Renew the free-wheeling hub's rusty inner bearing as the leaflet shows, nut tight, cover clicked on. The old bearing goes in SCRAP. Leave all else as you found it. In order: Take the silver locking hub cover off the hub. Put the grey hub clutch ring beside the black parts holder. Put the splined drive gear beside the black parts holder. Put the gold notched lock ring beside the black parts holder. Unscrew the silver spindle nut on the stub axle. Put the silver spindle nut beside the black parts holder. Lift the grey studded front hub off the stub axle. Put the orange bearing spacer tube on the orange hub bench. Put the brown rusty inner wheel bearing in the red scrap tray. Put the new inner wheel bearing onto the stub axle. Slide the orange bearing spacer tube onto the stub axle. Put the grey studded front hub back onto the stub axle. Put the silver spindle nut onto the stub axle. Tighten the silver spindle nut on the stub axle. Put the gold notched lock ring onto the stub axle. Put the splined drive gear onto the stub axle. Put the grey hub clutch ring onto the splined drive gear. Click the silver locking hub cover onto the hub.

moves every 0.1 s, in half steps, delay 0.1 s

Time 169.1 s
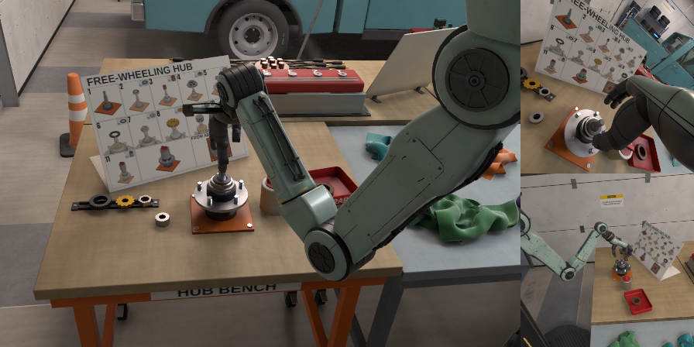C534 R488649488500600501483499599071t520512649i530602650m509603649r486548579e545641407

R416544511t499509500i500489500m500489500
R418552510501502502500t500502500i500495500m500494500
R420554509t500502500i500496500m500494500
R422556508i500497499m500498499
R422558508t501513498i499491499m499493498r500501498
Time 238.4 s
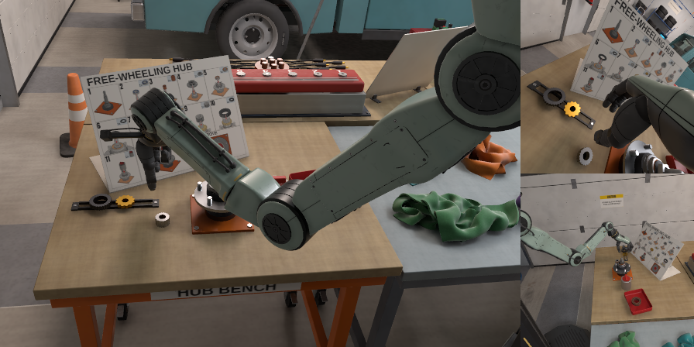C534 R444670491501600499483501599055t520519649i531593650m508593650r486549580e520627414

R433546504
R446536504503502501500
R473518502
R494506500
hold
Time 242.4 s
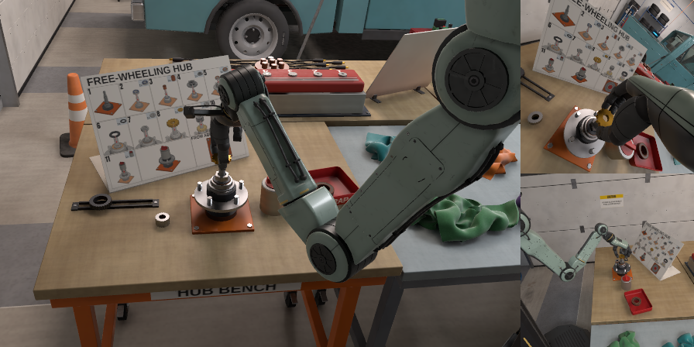C534 R491651489499600501485499599038t519528649i531586650m508586650r486551567e547642406

hold
hold
R502510499
R501524497
R501538497
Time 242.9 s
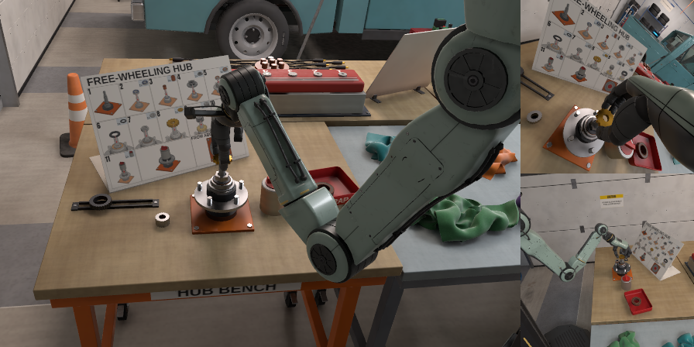C534 R491652489500600500485500599038t519528649i531586650m508586650r486551567e548642406

R500544500
R501534502500500500500
R500516500
hold
hold
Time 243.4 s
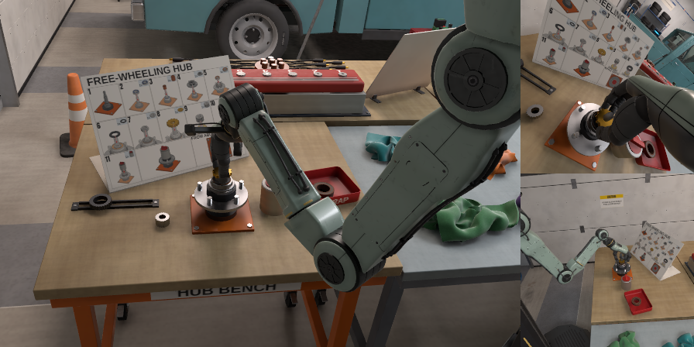C534 R490660488500600500485500599038t520528649i531585650m508585649r486551567e550643403

Rt501506499i500497499m500497499
R500500500t500499500i500499500m500499500
Ri500501500m500501500
hold
Rt500499500i500501500m500501500
Ri500502500m500502500
Rt500495500i500505500m500505500r500500501
R500496500t500494500i500506500m500506500r500498506
R500460500i500504500m500504500r500497508
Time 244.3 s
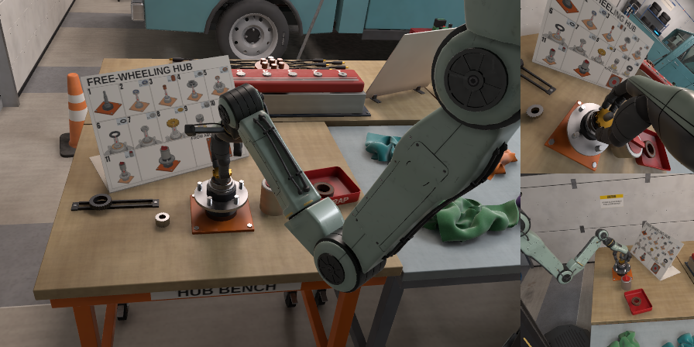C534 R491660488500600500485500599050t519522649i531591650m508591650r486551569e550644403

R497426499t500502500i500498500m500498500r500498511
R481442494i500499500m500499500
R459480488t500508499i499498500m500498500r500500503
R441522480t500502500i500498500m500498500r500500501
R429550478t500502500i500499500m500499500
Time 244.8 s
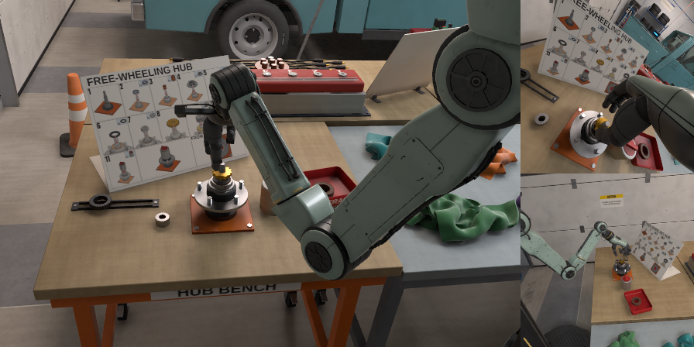C534 R482651486500600500485500599045t519526648i530590650m508590650r486549579e543641406

R429564476t500505499i500497499m500497499r500500499
R431568477t500499500i500499500m500498500r500500501
R431572477
R434570478i500500501m500500501
R439564480
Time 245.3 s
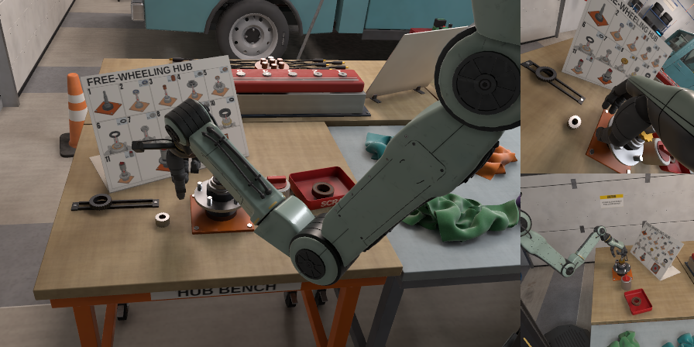C534 R465669480501600500485500599043t519526648i531588650m508587649r486548580e539640403

R449556483
R470534490
R490512497
hold
hold
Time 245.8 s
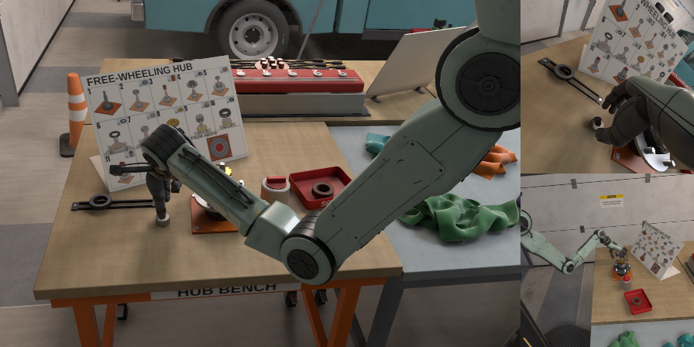C534 R456679477500600500485500599044t519525649i531588650m508588650r486548580e535639402

R500528500
R500556500t500502500i500497500m500498500
R502548499500502500500t500505500i500494500m500495500
R502524499m500495500
R499510498500502500500t500504500i500494500m500495500
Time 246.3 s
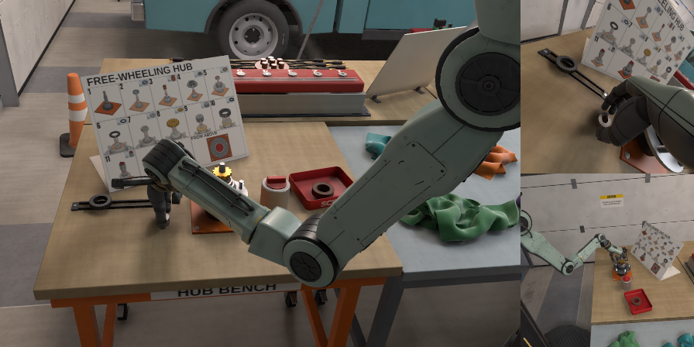C534 R456688477500600500486500599036t519529649i531583650m508584650r486548580e537640401

R500506500t500504500i500494500m500495500
Ri500494500m500495500
R500500500500498500500t500504500i500494500m500495500
Rt500499500i500499500m500495500
Rt500502499i500497499m500499499
